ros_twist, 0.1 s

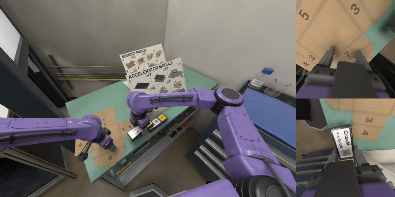R 420 -50 920, 0 0 -100, 90 44 0, 51. L 390 132 875, 7 -7 -100, -70 -71 0, 70. Camera 130 -20 1427, 69 -17 -70, -24 -97 0

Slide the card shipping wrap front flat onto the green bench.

right_twist: {linear: {x: 0.003, y: 0.010, z: -0.003}, angular: {x: 0.00, y: 0.00, z: 0.00}}
right_gripper: {position: 0.043}
left_twist: {linear: {x: -0.008, y: -0.004, z: 0.004}, angular: {x: 0.00, y: 0.00, z: 0.00}}
left_gripper: {position: 0.070}
